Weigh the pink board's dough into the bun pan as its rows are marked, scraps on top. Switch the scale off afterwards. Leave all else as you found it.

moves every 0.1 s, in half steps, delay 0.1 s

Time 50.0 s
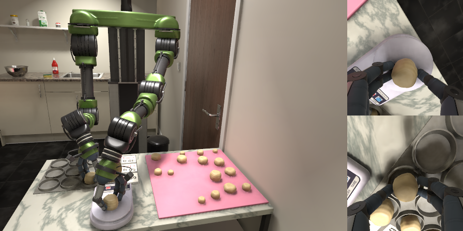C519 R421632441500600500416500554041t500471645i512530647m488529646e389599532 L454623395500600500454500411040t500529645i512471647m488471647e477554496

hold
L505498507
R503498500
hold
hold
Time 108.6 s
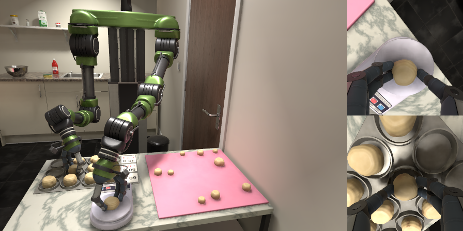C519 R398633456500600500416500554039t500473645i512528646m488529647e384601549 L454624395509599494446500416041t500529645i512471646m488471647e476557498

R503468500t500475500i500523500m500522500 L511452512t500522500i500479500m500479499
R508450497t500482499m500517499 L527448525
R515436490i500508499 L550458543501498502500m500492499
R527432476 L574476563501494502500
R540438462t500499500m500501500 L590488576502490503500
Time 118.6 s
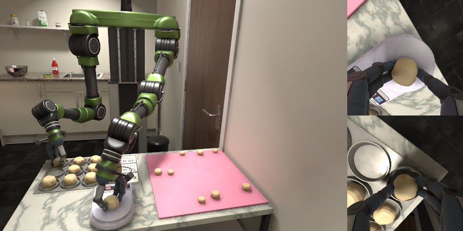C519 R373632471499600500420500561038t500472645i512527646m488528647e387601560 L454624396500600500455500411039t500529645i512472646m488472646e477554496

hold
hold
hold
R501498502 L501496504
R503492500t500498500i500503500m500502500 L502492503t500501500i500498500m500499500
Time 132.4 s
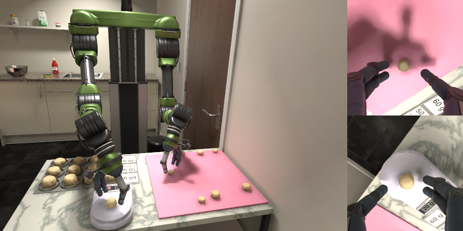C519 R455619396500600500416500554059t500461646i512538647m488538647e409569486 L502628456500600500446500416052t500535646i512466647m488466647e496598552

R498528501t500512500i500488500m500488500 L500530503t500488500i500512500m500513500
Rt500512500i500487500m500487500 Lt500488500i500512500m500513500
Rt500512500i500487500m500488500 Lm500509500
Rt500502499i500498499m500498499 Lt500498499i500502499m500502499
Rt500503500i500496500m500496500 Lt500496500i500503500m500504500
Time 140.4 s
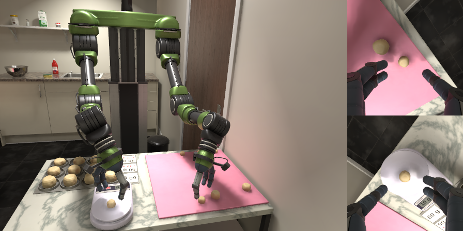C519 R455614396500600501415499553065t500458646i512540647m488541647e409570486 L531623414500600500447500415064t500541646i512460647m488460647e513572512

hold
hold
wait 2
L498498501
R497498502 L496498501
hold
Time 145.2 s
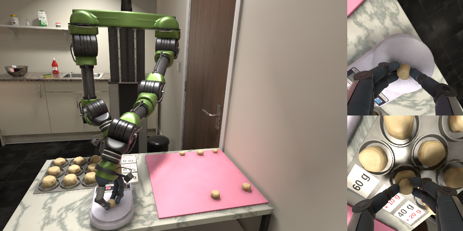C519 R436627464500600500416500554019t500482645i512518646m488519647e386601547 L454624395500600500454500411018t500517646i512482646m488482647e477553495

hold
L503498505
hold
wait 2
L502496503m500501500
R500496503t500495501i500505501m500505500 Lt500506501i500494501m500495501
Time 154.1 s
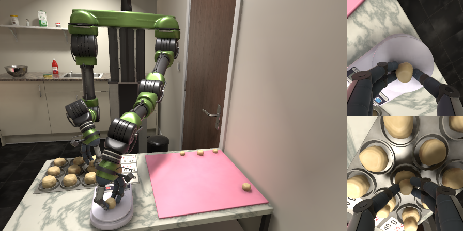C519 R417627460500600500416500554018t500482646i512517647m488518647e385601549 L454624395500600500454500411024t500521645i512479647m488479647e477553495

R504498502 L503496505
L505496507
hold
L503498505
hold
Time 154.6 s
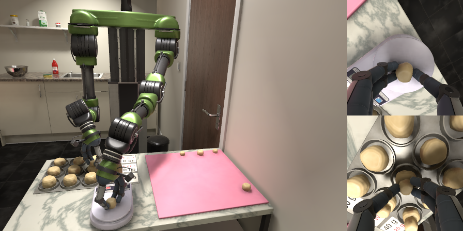C519 R417627460500600500416500554018t500482646i512517647m488518647e385602549 L455624395500600500454500411024t500521645i512479647m488479647e478554496

hold
hold
hold
hold
hold
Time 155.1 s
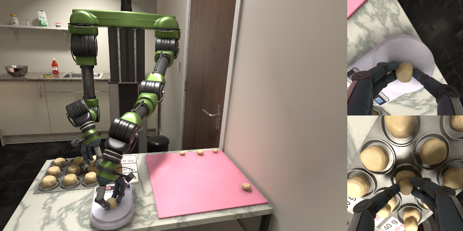C519 R417626460500600500416500554018t500482646i512517647m488518647e385601549 L455624395500600500454500411024t500521645i512479647m488479647e478554495

hold
hold
hold
hold
R501498502 L501496504
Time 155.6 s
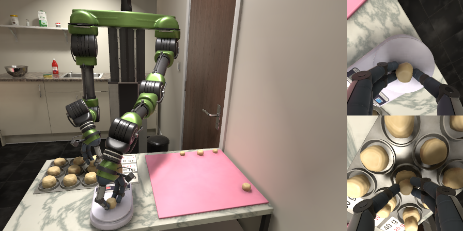C519 R417626460500600500416500554018t500482646i512517647m488518647e385601549 L455624395500600500454500411024t500521645i512479647m488479647e478554495

R501496502t500496500i500504500m500503500 Lt500502500i500498500m500497500
Rt500484501i500515501m500515501 L501494504t500511500i500489500m500489500
R501492502t500475500i500525500m500524500 L501490504t500519500i500482500m500482500
R501482502t500477499i500523499m500523499 L502472506t500518500i500483500m500483500
R503470500t500485499i500515499 L504454509
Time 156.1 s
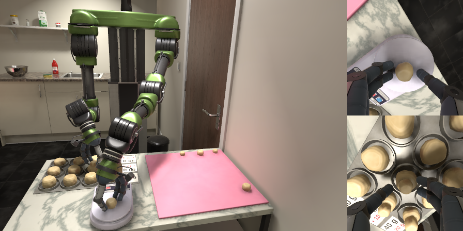C519 R417626460500600500416500554051t500465646i512534648m488533648e385601548 L455623395500600500454500411049t500533646i512468647m488468647e478554496

R509456491 L514450524
R517446479m500503500 L525458543
R526448460 L538474564
R535456446 L546486580502502499500
R540470435 L555492596
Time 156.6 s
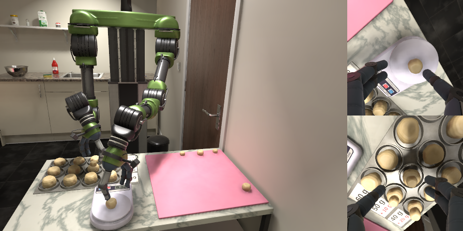C519 R420617455500600500416500554072t500455645i512544647m488544647e387601541 L459615402500600500454499411064t500541646i512460647m488460647e480565502

R543478433 L560496607502504499500
R544486430 L564498616500504500500
R544490430 L569498623500504500500
R545492429 L570500627
R545494429 L572500628502504499500
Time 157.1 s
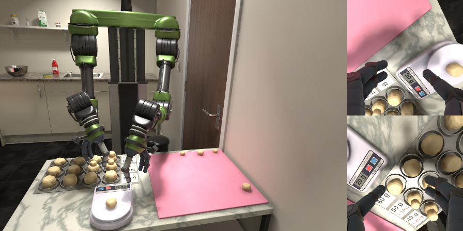C519 R429613440500600500416500554072t500455645i512544647m488544647e392597525 L472614425500600499452499412064t500541646i512460647m488460647e487583521

R545496429 L571500626
R544498430 L571500626503504500500
R544498430 L571500626503504500500
R544498430 L571500626503504500500
R545498429 L571500626502504499500
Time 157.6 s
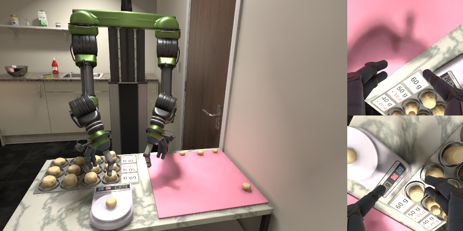C519 R438613425500600500416500554072t500455645i512544647m488544647e398591511 L488614451500600499449499414064t500542646i512460647m488460647e493595543

R544498427 L571500626502504499500
R543498429 L571500626502504499500
R541498430 L571500626
R542498431 L571502626500504500500
R540498435 L570506624
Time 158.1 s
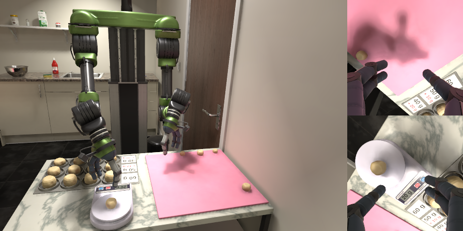C519 R447613409500600500416500554072t500455645i512544647m488544647e403582498 L503614477500600499447500415064t500542646i512460647m488460647e495601564

R537498442 L568516621
R532500448 L562526613
R525504458 L545540585
R517508469 L529548555
R510506483 L514538527
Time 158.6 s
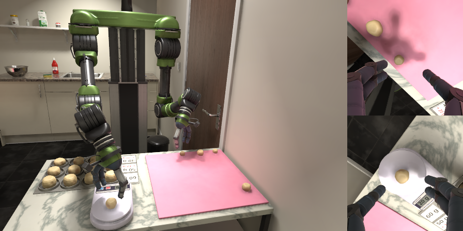C519 R454614397500600500416500554072t500455645i512544647m488544647e409571487 L516619499500600499446499416065t500542646i512460647m488460647e489601582

R504502492 L506522513
L501506504502500499500
hold
hold
hold
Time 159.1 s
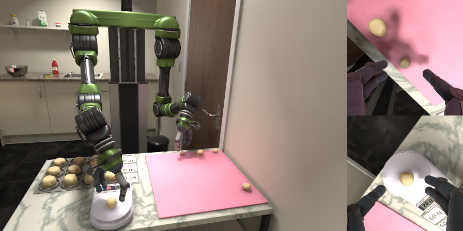C519 R455614396500600500416500554072t500455645i512544647m488544647e410569486 L517623502500600500446500416065t500542646i512460647m488460647e487601585

hold
hold
R497500502 L497500500
hold
hold
R498498501
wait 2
R497522502t500508500i500492500m500492500 L500524500t500492500i500508500m500508500
R496544501t500512500i500488500m500488500 L500546500t500488500i500512500m500512500
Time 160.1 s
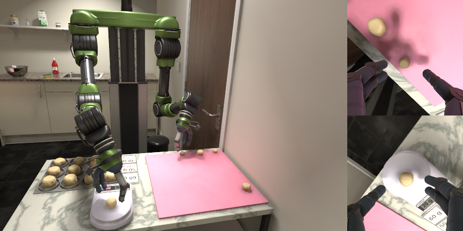C519 R455615395500600500416500554072t500455645i512544647m488544647e409569486 L517624501500600500446500416064t500541646i512460647m488460647e487601585

R496554501t500512500i500488500m500488500 L500556500t500488500i500512500m500512500
R496546501t500512500i500488500m500488500 L500548500t500488500i500512500m500512500
R498528501500498500500t500512500i500488500m500488500 L500530500t500488500i500513500m500512500
Rt500512500i500488500m500488500 Lt500488500i500513500m500512500
R500502503t500505500i500496500m500495500 L500504503t500498499i500502499m500502499
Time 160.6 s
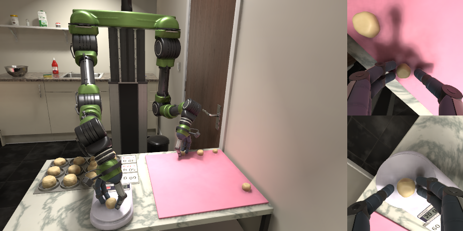C519 R454624395500600500415500553036t500473646i512526647m488527647e409570486 L517633501500600500446500416028t500523646i512478647m488477647e485601588

Ri500499500 Lt500498499i500502499m500502499
Rt500501499i500498499m500498499 Lt500498500i500501500m500502500
Li500503500m500502500
Rt500502500 Lt500498500
Rm500499500
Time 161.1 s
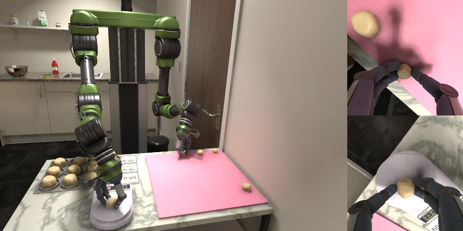C519 R454624395500600500415500553028t500477645i512522646m488522646e409570486 L517633501500600500446500416020t500519646i512482647m488481647e485601588

R498492504i500499500 L498486501m500501500
R496478508 L498462501
R489472520 L490440485
R480472538 L473426458
R471480557 L456430426500498500500
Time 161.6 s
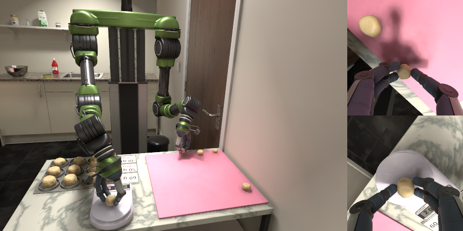C519 R454621397500600500415500553027t500477646i512522646m488522647e409571487 L517627500500600500446500416019t500518645i512483647m488481647e486601587

R462488571 L441446402
R457492579 L435466389500496500500
R453496587 L431482385
R452498592 L428490384498496501500
R453498597 L429496381498496501500
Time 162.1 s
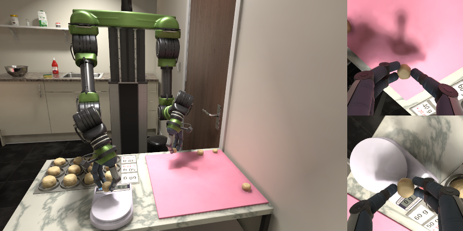C519 R446619412500600499415500553027t500477646i512522646m488522647e403583499 L504618479501600501448501415019t500519645i512483647m488481647e494601570

R453498597 L429498381498496501500
R452500595 L430498383
R452500595 L430498383498496501500
R452500595 L430498383
R452498595 L430498383497496500500
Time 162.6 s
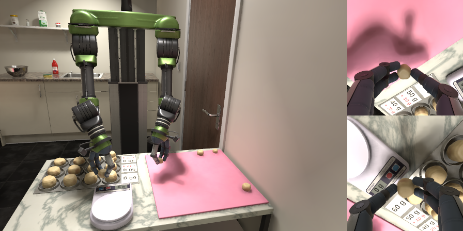C519 R436619432500600499415500553027t500477646i512522646m488522647e396594517 L489618454500600501450501413019t500519645i512483647m488481647e494598550

R452498595 L430498383497496500500
R452498595 L430498383
R452500595 L432498382498496501500
R452500595 L433498383
R452500595 L433498383498496501500
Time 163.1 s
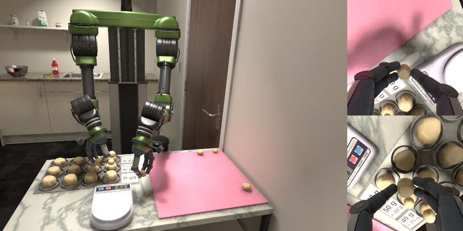C519 R426619452500600499415500553027t500477646i512522646m488522647e389600535 L474618428500600501452501412019t500519645i512483647m488481647e489588528

R453498597 L436498388
R453498597502502499500 L439498396497498500500
R455502595 L446498406
R455508593 L453500416
R462520578 L461504430
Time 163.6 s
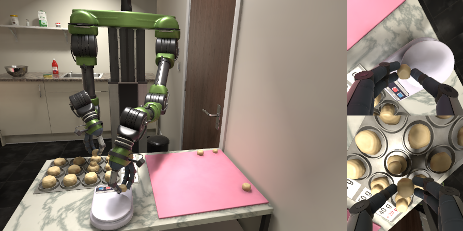C519 R416619472501600500416501554027t500477646i512522646m488522647e383602555 L460618406500600501454501411019t500519645i512483647m488481647e482571508

R475536554 L469510441
R487544531 L479520459
R495542513 L488530476
R499530506 L497532492
hold
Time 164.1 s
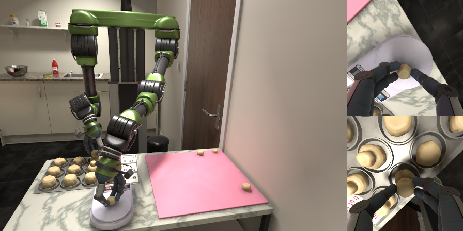C519 R412627481501600500416500554027t500477646i512522646m488522647e381600570 L454622395500600501454501411019t500519645i512483647m488481647e477553495

hold
hold
hold
hold
hold
hold
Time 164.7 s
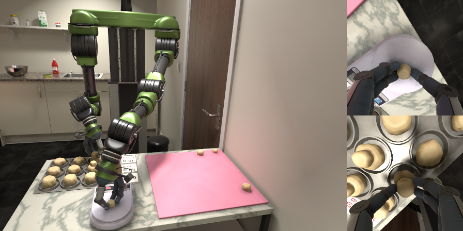C519 R412628481501600500416500554027t500477646i512522646m488522647e380600571 L454624395500600500454500411019t500519645i512483647m488481647e477552495

R503498500 L502498506
hold
hold
hold
hold
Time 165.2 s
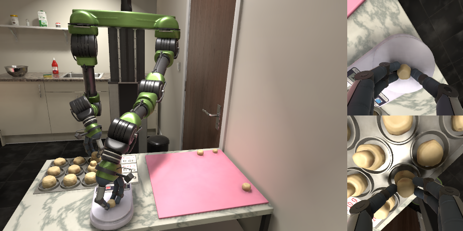C519 R412628481501600500416500554027t500477646i512522646m488522647e380600570 L454624395500600500454500411019t500519645i512483647m488481647e477553495

Rt500499500i500501500m500501500 L502496503t500502500i500498500m500499500
Rt500492500i500508500m500508500 Lt500512501i500488501m500489501
R501496502t500484500i500516500m500515500 L502494503t500522501i500477501m500479501
R501492502t500483500i500517500m500517500 L502490503t500523500i500476500m500477500
R501476502m500512500 L512476506
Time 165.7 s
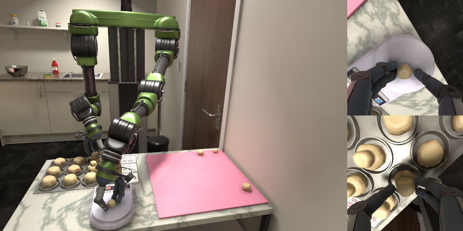C519 R412628481501600500416500554041t500471646i512528647m488529647e380600570 L454624395500600500454500411038t500528646i512473647m488473647e477553495

R503460500 L525462512500498500500t500508499
R511442485 L557464521499494498500
R521436463 L586474532499488496500
R534442440 L614488540499482496500
R542456424 L623494543500478493500
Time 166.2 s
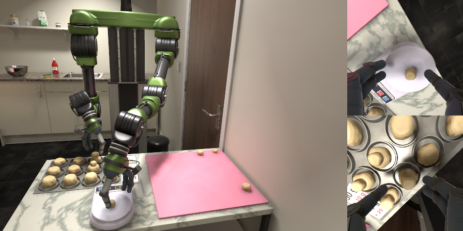C519 R413620478501600500416500554064t500459646i512540646m488540647e382601564 L462618398501600499456500410071t500545645i512457647m488457647e481561500

R548470415 L629498544500474493500
R547480411 L629498544500474493500
R549488410 L630498546499474491500
R549492410 L628498547500474490500
R549494410 L628498547500474490500
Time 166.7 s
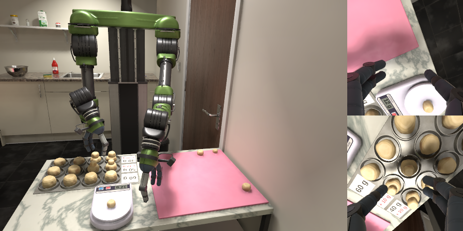C519 R423613460500600501416500554064t500459646i512540646m488540647e387601541 L489618406506600499473501404071t500545645i512456647m488457647e491574509

R549496410 L629498544500474493500
R548498408 L629500544500474493500
R548498408498500501500 L629500544499474491500
R549498410 L629498544500474490500
R549498410 L629498544500474490500
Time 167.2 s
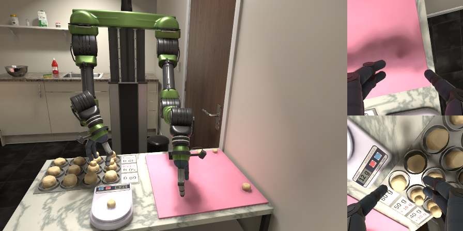C519 R433613440500600501416500554064t500459646i512540646m488540647e394596523 L516618415511599500492501400071t500545645i512456647m488457647e500580516

R549498410 L629498544499474491500
R548498408 L627498545499474491500
R546498409 L627498545499474491500
R546498409 L627498545499474491500
R547498411 L629500544500478493500
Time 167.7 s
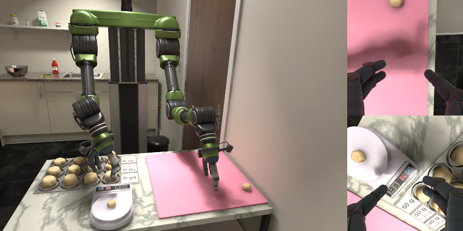C519 R443613420499600501416499554064t500459646i512540646m488540647e401588506 L544618423517599502511501401071t500545645i512456647m488457647e508582521

R547496413 L629500544501484494500
R543498419 L626504544
R537500428 L616512541
R529504440 L592524533499498498500
R522506455 L563530524
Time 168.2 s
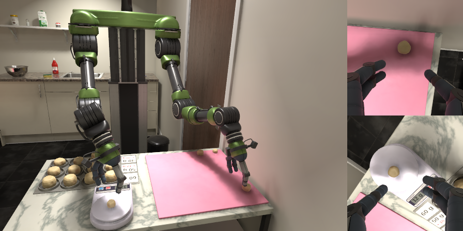C519 R452613402499600501416499554064t500459646i512540646m488540647e407575490 L571619432520598505522500402071t500545645i512456647m488457647e518580523

R513506474 L533524516
hold
hold
hold
hold
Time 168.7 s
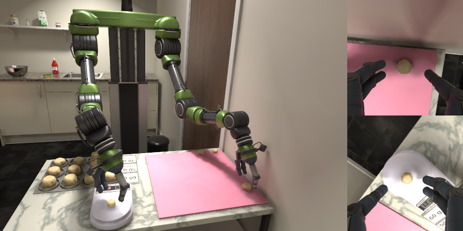C519 R455615395500600500416499554064t500459646i512540646m488540647e410569485 L579624435520598504522500402071t500545645i512456647m488457647e521580524

hold
R497498502
R495498503 L497496500
L494496499
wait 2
L498498501
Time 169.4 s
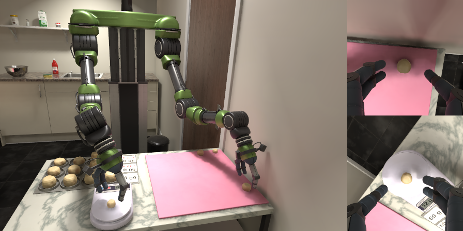C519 R455614396500600500416500554064t500459646i512540646m488540647e409569486 L579623434520598504522500402071t500545645i512456647m488457647e521580524

hold
hold
R497522502t500508500i500492500m500492500 L500520503t500491500i500508500m500508500
R496546501t500512500i500488500m500488500 L502542503t500488500i500512500m500512500
R494556502t500512500i500488500m500488500 L502554503t500488500i500512500m500512500
R496548501t500513500i500488500m500488500 L501546502t500488500i500512500m500512500
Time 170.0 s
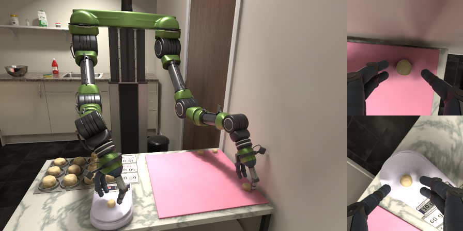C519 R455619396500600500416500554049t500467646i512532647m488533647e409569486 L579628434520598504522500402055t500536645i512464647m488464647e521580524

R497530502t500513500i500488500m500488500 L500528503t500488500i500512500m500513500
Rt500513500i500488500m500488500 Lt500488500i500513500m500513500
Rt500506500i500490500m500493500 Lt500499500i500502500m500502500
Rt500505500i500495500m500494500 Lt500499499i500502499m500502499
R498498501t500503499i500499499m500498499 Lt500498499i500501499m500503499
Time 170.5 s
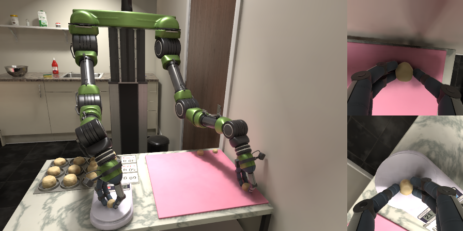C519 R454624396500600500416500554019t500482646i512517647m488519647e409570486 L580633434520598504522500402030t500524646i512477647m488477647e521581525

Rm500498499
Rt500503499i500499500m500498499 Lt500497500i500502500m500503500
hold
R498492504 L498484501
R498480504 L497462502
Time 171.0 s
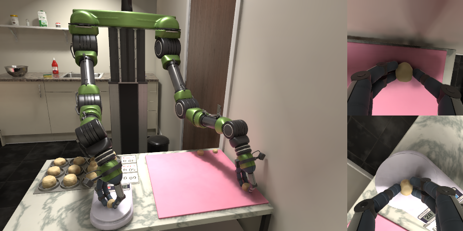C519 R454624395500600500416500554016t500484646i512517647m488518647e409570486 L580633434520598504522500402026t500522645i512479646m488478647e521581525

R489470512 L480440497500502500500
R476464524 L451426486500504500500
R460470540 L420428476500510500500
R450478550 L392444468500518500500
R443486557 L377464464500524500500
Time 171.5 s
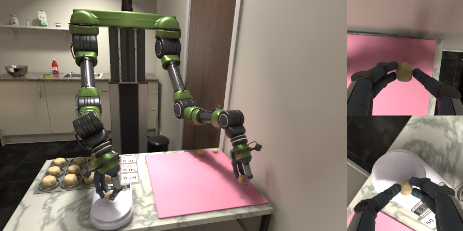C519 R451619400500600500416500554016t500484646i512517647m488518647e407574489 L571621432520598503519500402026t500522645i512479646m488479647e519581524

R438492565 L370482461500528500500
R436496569 L370490461500528500500
R435498570 L370496461500530500500
R435498570 L370496461500530500500
R433498571 L370498461501530502500
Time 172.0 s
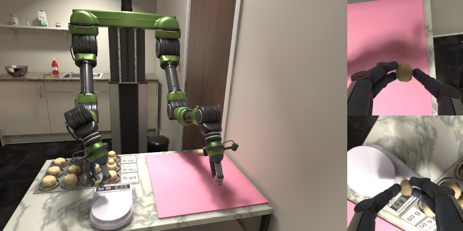C519 R438618413500600500416500554016t500484646i512517647m488518647e400585501 L544617423521598499499500400026t500522645i512479646m488479647e509583523

R432500570 L370498461501528502500
R435500570 L370498461500528500500
R433500569 L369498460500530500500
R435498570 L369498460498530501500
R435498570 L372498460498530501500
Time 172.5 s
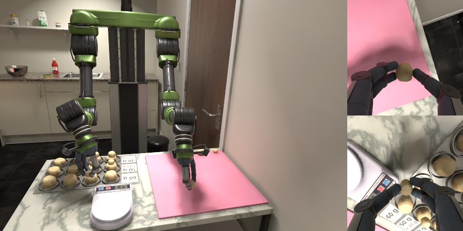C519 R424618428500600500416500554016t500484646i512517647m488517647e393593515 L517617415521598496477500403026t500522645i512479646m488479647e500582519

R435498570500498500500 L372500463498528501500
R435500570 L373498462500528500500
R435500570 L372498460500530500500
R435500570 L370498461500530500500
R435500570 L370498461500528503500
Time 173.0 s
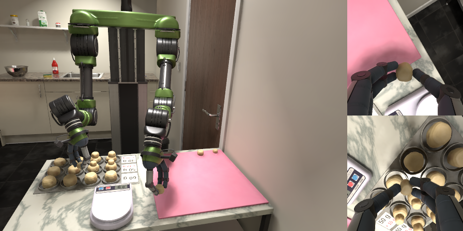C519 R410618442500600499415501553016t500484646i512517647m488517647e387599529 L490618406519598491457501410026t500522645i512479646m488479647e490578514

R438504568 L373496462498522501500
R441512566 L373498462
R454524552 L379502463498506501500
R471538532 L387510467
R487542516 L414520475
